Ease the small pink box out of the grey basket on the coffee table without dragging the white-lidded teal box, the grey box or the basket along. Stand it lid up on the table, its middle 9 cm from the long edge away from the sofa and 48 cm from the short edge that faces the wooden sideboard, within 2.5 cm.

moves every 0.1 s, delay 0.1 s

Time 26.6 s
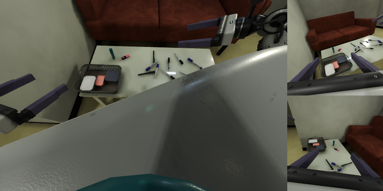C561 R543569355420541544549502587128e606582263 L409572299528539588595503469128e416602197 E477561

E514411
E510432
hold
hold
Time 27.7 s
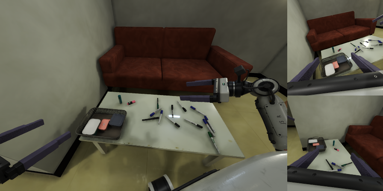C542 R549576347422541548553501585128e607589251 L413579298533539586593503463128e414609195 E480541

R500517500e500518500 L500517500e500518500
R500522500e500522500 L500522500e501521500
R500522500e500521499 L500522500e501521499
R500520500e501520500 L500520500e499520500
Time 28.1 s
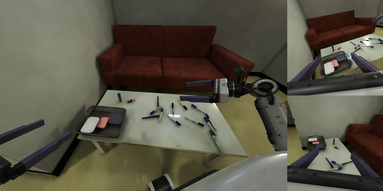C542 R549577347423541548553501585128e607589250 L413580298533539586593503463128e415609195 E480541

R500512500e501515502 L500512500e497515502
hold
R500500500
hold
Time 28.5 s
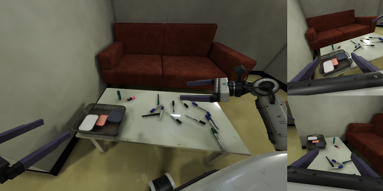C542 R549576347422541548553501585128e607589251 L413578298533539586593503463128e414609196 E480541

hold
L500501500
R496502500500500500484
R485506499500498499500
R473511499499497498500
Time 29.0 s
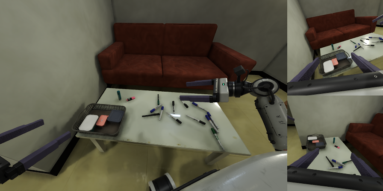C542 R548577347422541548553501585128e607589251 L413579298533539586593503463128e414609195 E480541

R463516499499497497500
R456518499499496497500
R452519499499495496500
R451520498499495496500
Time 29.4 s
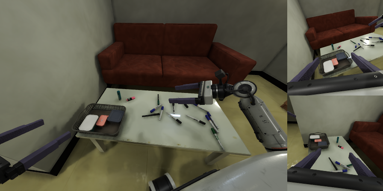C542 R530584347422545542548501588112e606589257 L413579298533539586593503463128e414609195 E480541

R451520498499495496500e487505522
R451520499499495496500e481508524
R451520499499495497500e477509525
R451520498499495497500e474510524
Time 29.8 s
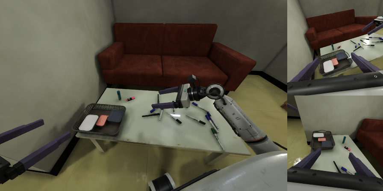C542 R508593347422551535541500591112e598591268 L413579298533539586593503463128e414609195 E480541

R451520498499495496500e469511523
R451520499499495496500
R451520499499495496500
R451520498499495496500
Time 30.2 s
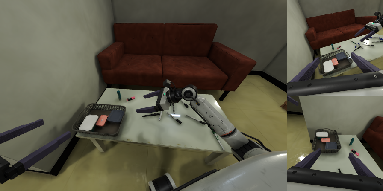C542 R486602347422556528533499594112e584595279 L413579298533539586593503463128e414609195 E480541

R451520498499496497500
R451521499499496497500
R451520499499495496500
R451520499499495496500e455500513
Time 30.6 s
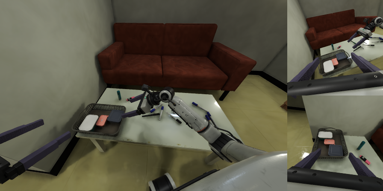C542 R465611346423561521526499596112e567597287 L413579298533539586593503463128e414609195 E480541

R451520499499495496500e454499510
R451520498499495496500
R453519499499496497500
R458517499499496497500
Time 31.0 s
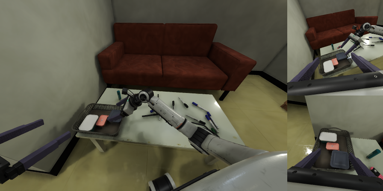C542 R443620346426566514518500598112e547594292 L413579298533539586593503463128e414609195 E480541

R467514499500497497500
R477510499500498498500
hold
hold
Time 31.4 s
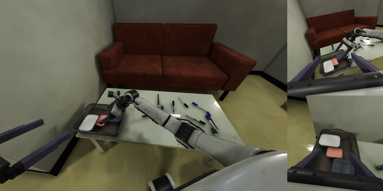C542 R430625346428568510514500599112e538591294 L413579298533539586593503463128e414609195 E480541

R500500500
hold
R498504500
R493513501
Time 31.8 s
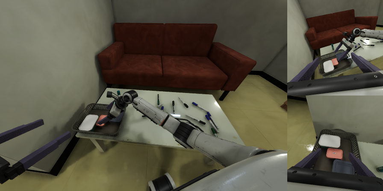C542 R430626346428568511514500599112e537591294 L413579298533539586593503463128e414609195 E480541

R488522502
R485525503
R486526503
R487524502
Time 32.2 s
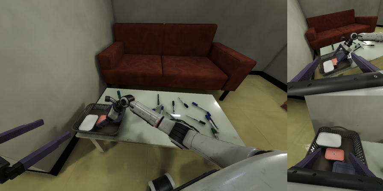C542 R423638348428568510514500599112e531590293 L413579298533539586593503463128e414609195 E480541

R489520501500501500497
R492515501
R495510500
R498505500
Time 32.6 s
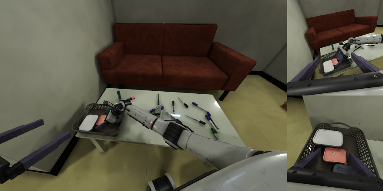C542 R420643348428568511515500599112e525588292 L413579298533539586593503463128e414609195 E480541

hold
R500500500500500500497
hold
R500500500500500500497
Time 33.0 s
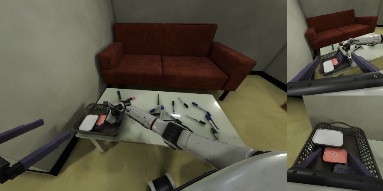C542 R420644348428568511515500599103e525588292 L413579298533539586593503463128e414609195 E480541

hold
R500500500500500500497
hold
R500500500500500500497
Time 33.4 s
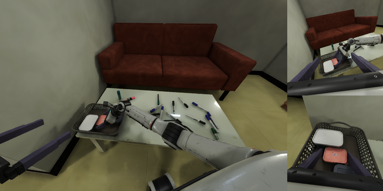C542 R420644348428568511515500599100e525588292 L413579298533539586593503463128e414609195 E480541

hold
R501500500500500500497
hold
R500500500500500500497
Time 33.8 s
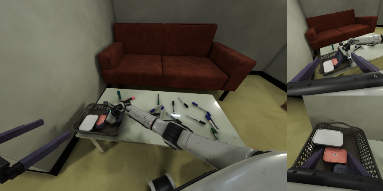C542 R420644348428568511515500599094e525588292 L413579298533539586593503463128e414609195 E480541

hold
R500500500500500500497
hold
R500500500500500500497
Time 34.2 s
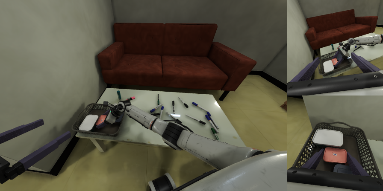C542 R420644348428568511515500599086e525588292 L413579298533539586593503463128e414609195 E480541

hold
R500500500500500500497
hold
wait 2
R500500500500499499500
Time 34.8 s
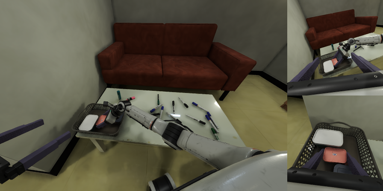C542 R420644348428568511515500599085e525588292 L413579298533539586593503463128e414609195 E480541

R501499500500497498500
R501498500499495497500
R501497500499495497500
R501496499500494496500
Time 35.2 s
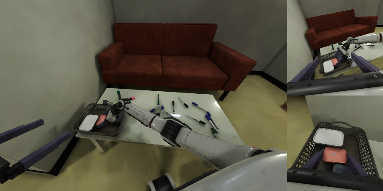C542 R421643348430571506509501600085e523585294 L413579298533539586593503463128e414609195 E480541

R502494499500494496500
R502488500499495498500
R502481500499497499500
R501473500500498499500
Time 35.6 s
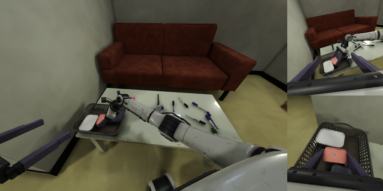C542 R421638348432574500501501600085e522581297 L413579298533539586593503463128e414609195 E480541

R500469500e504497504
R500467501e503496504
R500467500
R500474500
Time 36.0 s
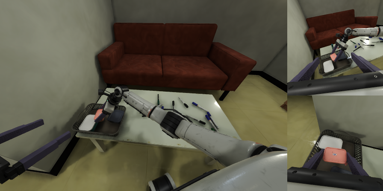C542 R421623348433574500501501600085e524579299 L413579298533539586593503463128e414609195 E480541

R500488499
hold
hold
hold
Re505496505
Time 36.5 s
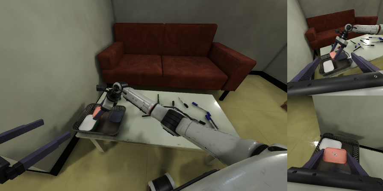C542 R421620348433574500500501600085e524578300 L413579298533539586593503463128e414609195 E480541

Re510490512
R500499501e511485515
Re511484514
Re510483513
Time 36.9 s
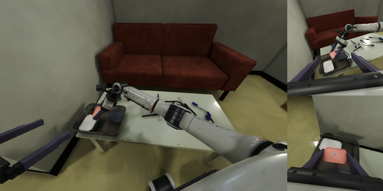C542 R421620348433574500500501600085e529573306 L413579298533539586593503463128e414609195 E480541

Re508481513
Re507481511
Re505481510
Re503480509
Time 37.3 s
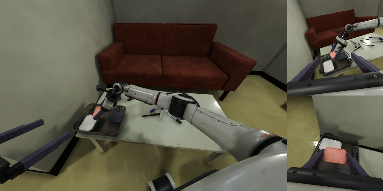C542 R421620347433574500500501600085e532564311 L413579298533539586593503463128e414609195 E480541

Re502479508
Re501479507
R500500500e498480506
Re498481504
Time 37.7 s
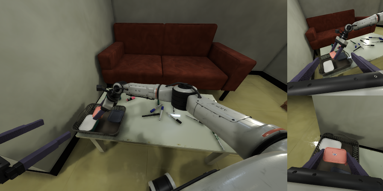C542 R421620348433574500500501600085e532555314 L413579298533539586593503463128e414609195 E480541

Re497481503
Re495480503
Re494481502
Re495482500
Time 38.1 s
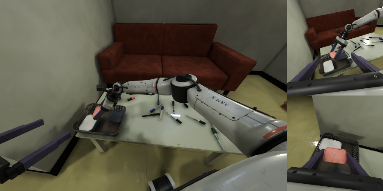C542 R421620347433574500500501600085e530546315 L413578298533539586593503463128e414609196 E480541

R500499500e493484500
Re493485499
Re492484498
R501499500e494485498
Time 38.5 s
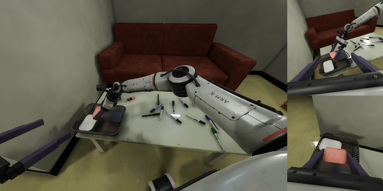C542 R421620348433574500500501600085e527540315 L413579298533539586593503463128e414609195 E480541

R512499499500504500500
R525498497501508501500
R538497496501512501500
R545496494500514501500
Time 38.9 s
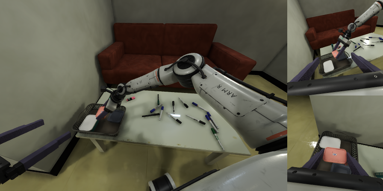C542 R432620346433573508512499599085e535528317 L413579298533539586593503463128e414609195 E480541

R540496494500512501500
R530498495500509500500
R525499496499508500500e508480496
R524498497500508500500e514489499
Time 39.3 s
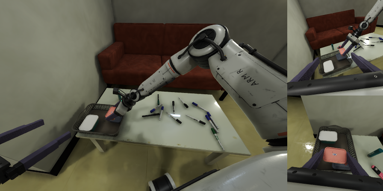C542 R447618344434572519528500596085e540514315 L413579298533539586593503463128e414609195 E480541

R533498496500510500500e525492501
R545499494500514500500e535492501
R552501494501516501500e544501502
R554504493501516501500e548508501
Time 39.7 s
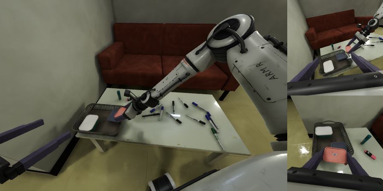C542 R465618342438571533547499588085e555512315 L413579298533539586593503463128e414609195 E480541

R553508493500516501500e550518500
R552512493500516501500e554530497
R553515493500516501500e555537492
R553516493501516501500e549534488
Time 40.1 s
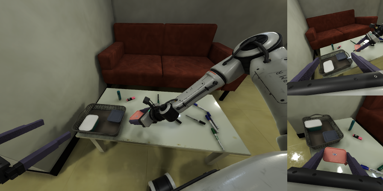C542 R492623337449570550569499572085e579524313 L413579298533539586593503463128e414609195 E480541

R552515494501516501500e543530484
R552515493500516501500e543529479
R552517493500516501500e543531473
R551519493501515500500e541532469
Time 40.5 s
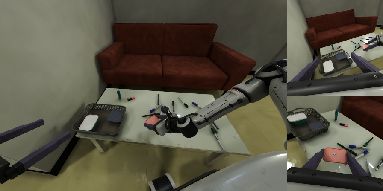C542 R512629334460569560583500555085e599537303 L413579298533539586593503463128e414609195 E480541

R544521493501513500500e530530471
R535523495501511501500e520525477
R522524498500507501500e509519487
R508522499500502500500e501516495
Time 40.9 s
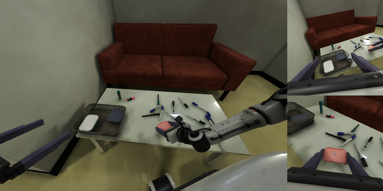C542 R528639332470568567591500541085e608548293 L413579298533539586593503463128e414609195 E480541

R501517499e499513498
R500512499e498510499
R499506500e497505501
R499502500e499502500
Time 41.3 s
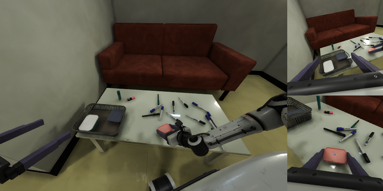C542 R528644332470568567591500541085e608553292 L413579298533539586593503463128e414609195 E480541

hold
hold
R500501500500500500528
hold
hold
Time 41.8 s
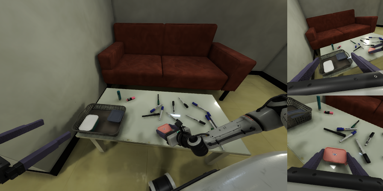C542 R528645332470568567591500541085e608553292 L413579298533539586593503463128e414609195 E480541

hold
hold
R500500500
R500498500
R500490500
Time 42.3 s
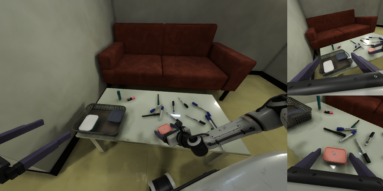C542 R528645332470568567591500541113e608553292 L413579298533539586593503463128e414609195 E480541

R500480500
R500473500
R500469500
R500465500
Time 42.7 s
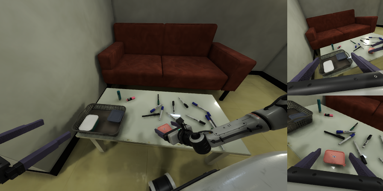C542 R528635331470568567591500541113e612548289 L413579298533539586593503463128e414609195 E480541

R500464500
R500468500
R500476501
R500487501
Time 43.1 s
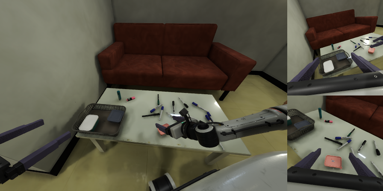C542 R528621331470568567591500541113e617542283 L413579298533539586593503463128e414609195 E480541

hold
R499500500
hold
hold
